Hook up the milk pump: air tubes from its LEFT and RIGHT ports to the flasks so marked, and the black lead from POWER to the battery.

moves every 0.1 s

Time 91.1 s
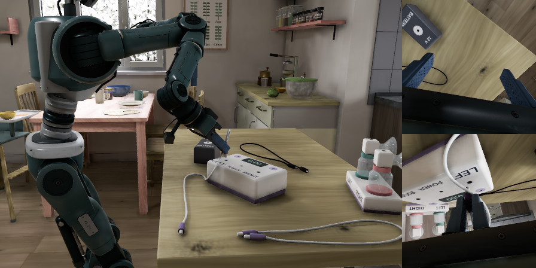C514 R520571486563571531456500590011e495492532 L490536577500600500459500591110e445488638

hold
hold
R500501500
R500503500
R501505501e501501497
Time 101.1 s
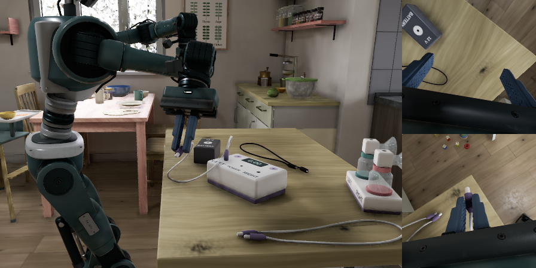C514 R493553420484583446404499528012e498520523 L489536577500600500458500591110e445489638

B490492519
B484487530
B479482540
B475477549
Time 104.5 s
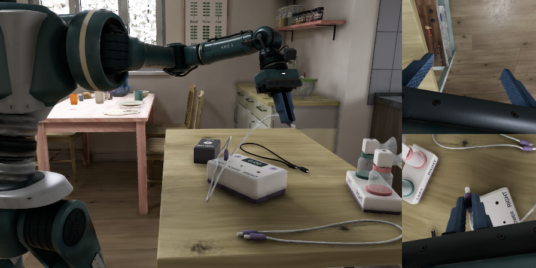C514 R558546466518592464411500455012e483511527 L424536555500600500402500520110e349489554

R523483507522522509500
R526486508523523507500
R529489509523523505500
R532492510524523503500
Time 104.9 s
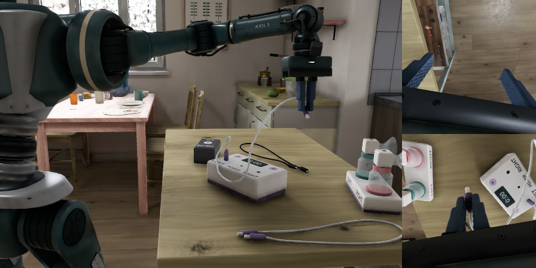C514 R570540470500600494401499487012e503495514 L424536555500600500402500520110e349489554

R535495511524523501500
R536497511524523499500
R537499511524523496500
R539501511524523494500
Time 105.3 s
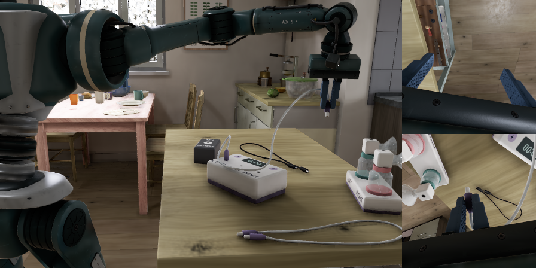C514 R585539475505596528402499521012e515487497 L424536555500600500402500520110e349489554

R540504511523523492500
R540507510522523490500e508496481
R539511509521523488500e505497487
R535514507518521488500
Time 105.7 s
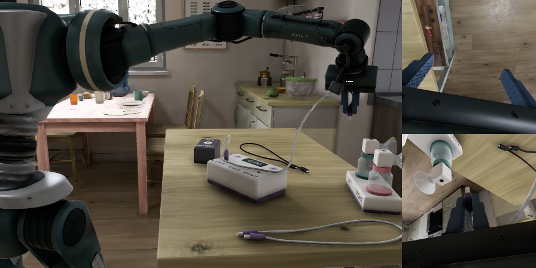C514 R601543479531580552415499552012e520486487 L424536555500600500402500520110e349488554

R526516504513517490500
R517515503509512492500
R508510501
R502504500501502499500
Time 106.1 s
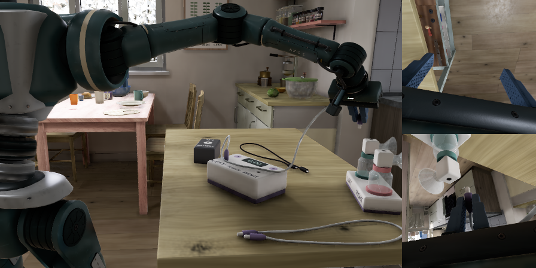C514 R608548480545571555423500563012e520488486 L424536555500600500402500520110e349488554

hold
R500500500
hold
hold
R507504495
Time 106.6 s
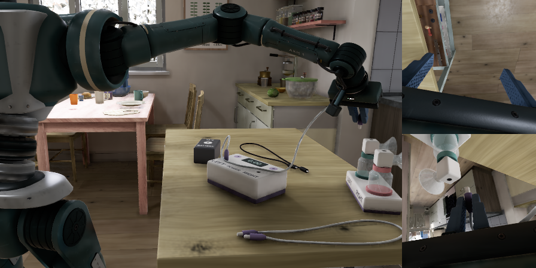C514 R608548480545571555423499564012e520488486 L424536555500600500402500520110e349488554

R515509490
R516511488
R512510491500500499500
R506505495
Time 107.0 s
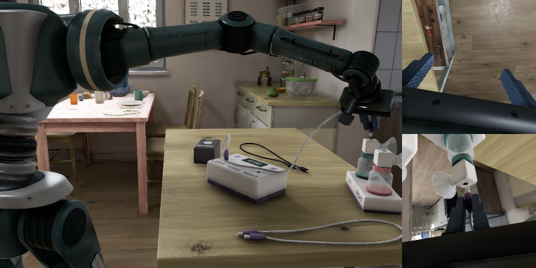C514 R614552476545571555423500564012e524493479 L424536555500600500402500520110e349488554

R502501499
hold
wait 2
R500501500
R500503500
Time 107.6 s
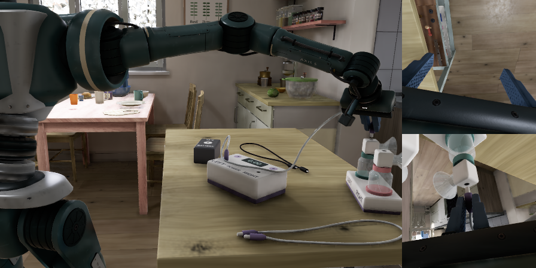C514 R614553476545570555423500564012e524493478 L424536555500600500402500520110e349488554

R500505500
R501505500
R502504502
R502504503
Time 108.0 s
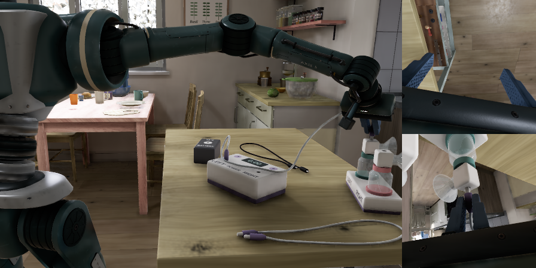C514 R615555476545570555423500564012e525494478 L424536555500600500402500520110e349488554

R502504503
R501504501
R501506500
R501508499499500501500
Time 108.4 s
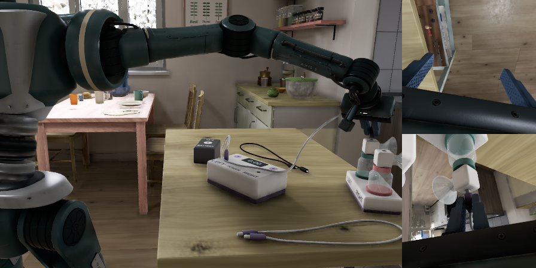C514 R615556476545570555423500564012e525495477 L424536555500600500402500520110e349488554

R501508499
R501509498498500502500
R501510498
R501512497498501503500
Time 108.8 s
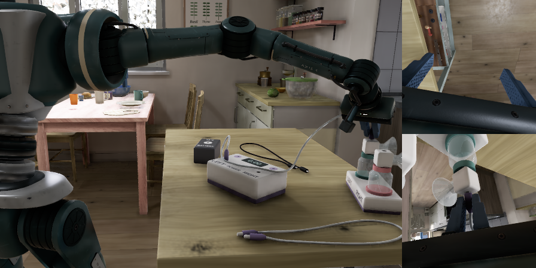C514 R615557476545571554423500563012e525496477 L424536555500600500402500520110e349488554

R502513497
R502512496497500502500
R502515496497500503500
R502517495497501503500
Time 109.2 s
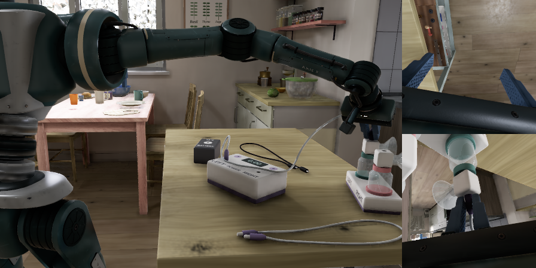C514 R615558476543572554422499563013e525498476 L423536555500600500402500520110e349488554

R502517495497501503500
R502517495
R502519495
R503521495
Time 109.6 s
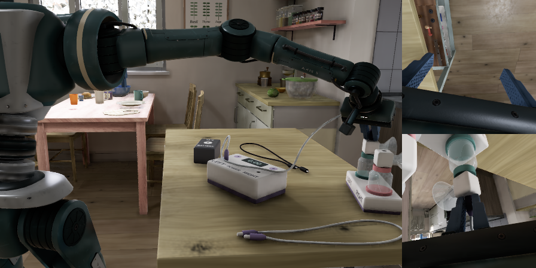C514 R615558476544572554423499563012e526498475 L423536555500600500402500520110e349488554

R504505500500500501500
hold
hold
hold
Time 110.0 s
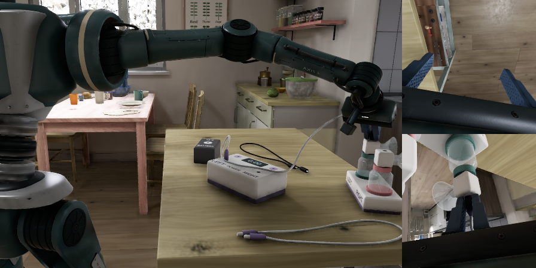C514 R615558476543572555422498563012e526498475 L424536554500600500402500520110e349489554

hold
hold
R503501500
R503498500
hold
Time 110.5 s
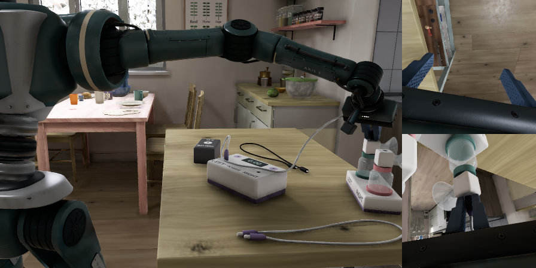C514 R615558476542572555422498563012e526498475 L424536555500600500402500520110e349489554

hold
R499497500
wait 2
R499499500
R499500500500500499516
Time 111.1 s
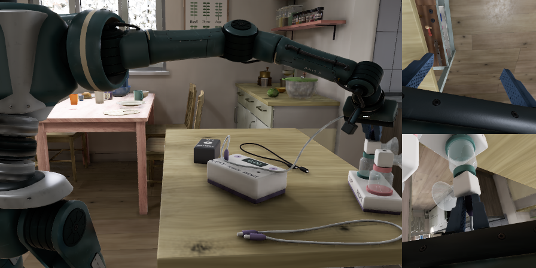C514 R616558476543572554423498563012e526498475 L424536555499600500402500520110e349488554

hold
hold
hold
R499499499
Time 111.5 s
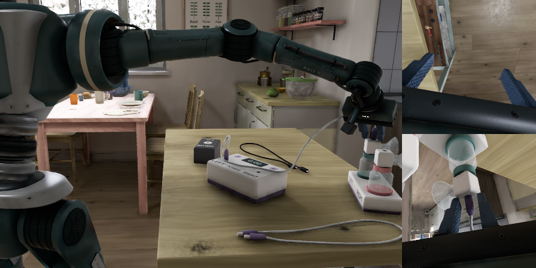C514 R616558476543572554423499563028e525498476 L424536555500600500402500520110e349488554

R494490492500500501500
R487481484498501502500
R479478477492507508500
R471479471485513514504
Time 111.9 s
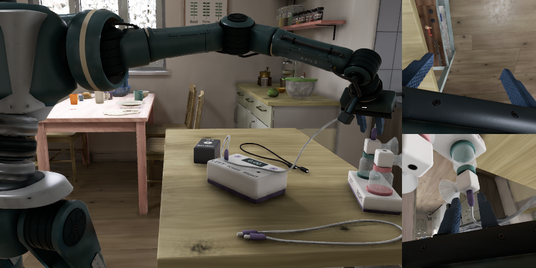C514 R612553472542575551424499565028e524493480 L424536555500600500402500520110e349488554

R464483466482516519500
R459489462482517521504e492496519
R455495458483517523500
R451499456484516524500
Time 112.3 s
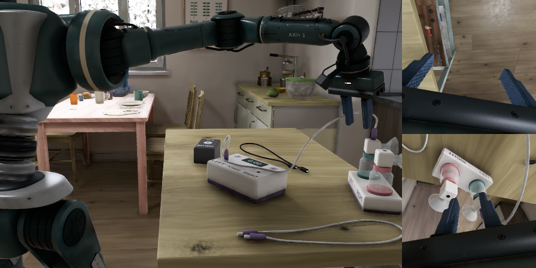C514 R594546454524595518444499583033e520491489 L424536555500600500402500520110e349489554

R449503456486516525500
R447506456487517526503
R446511455489517526500
R446515456490517527500
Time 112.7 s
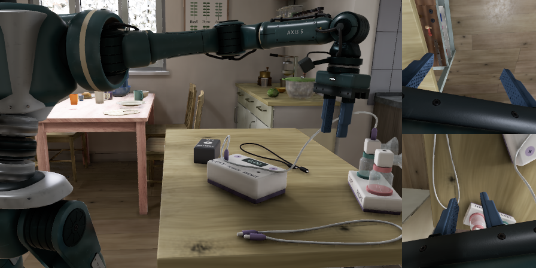C514 R572549436490599497465499594036e522497487 L424536555500600500402500520110e349489554

R446521457492516528500
R448526459494516527500e510515471
R452533463496515525500
R456539467497514524503
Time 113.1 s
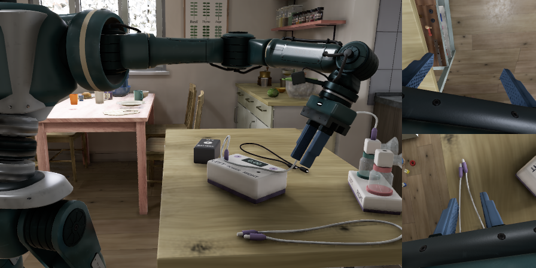C514 R550560418451587496489499599036e526505476 L424536555500600500402500520110e349488554

R464543474498511520500
R473545480499509516500
R483538488500506511500
R491528494500504506500
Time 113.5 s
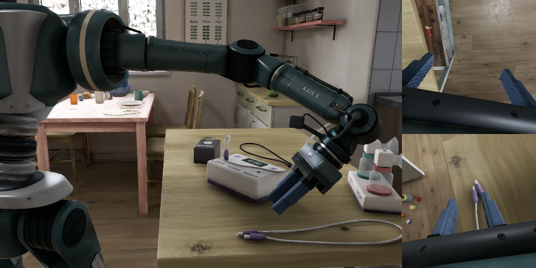C514 R538576409432573502503500600039e528510459 L424536555500600500402500520110e349489554

R497515499
hold
hold
hold
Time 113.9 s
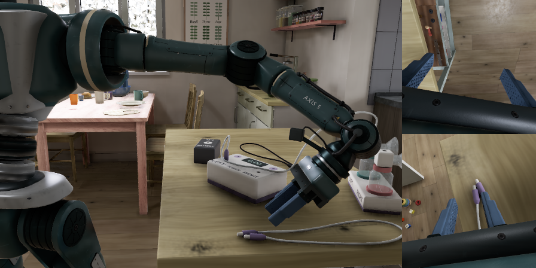C514 R537581408430571503505500600039e528510456 L424536555500600500402500520110e349489554

R501512500500500498494
R502522499500501497489
R503524499500501496500
R503520499500501495500
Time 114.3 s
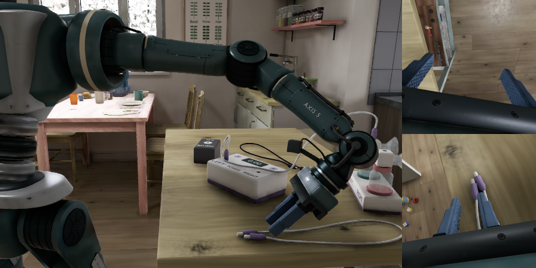C514 R537588408432574504506500600028e528511452 L424536555500600500402500520110e349489554

R502516500e500497485
R500513500e499494482
R500509501
R498504502
